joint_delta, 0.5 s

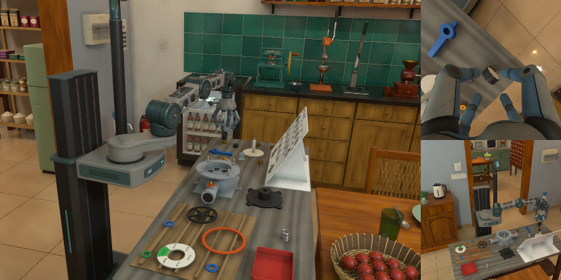R joints -48 -29 68 28 -2 84 -10, 287 656 104, 0 0 -100, 1 100 0, 66, tips 0 -42 158, 42 0 158, 0 42 157, -42 0 158. Torso joints 582. Base. Camera 816 -1187 705, -30 89 -34, 94 33 3

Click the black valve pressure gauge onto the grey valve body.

R509485519504516479492499t500500500i500500500m500500500r500500500
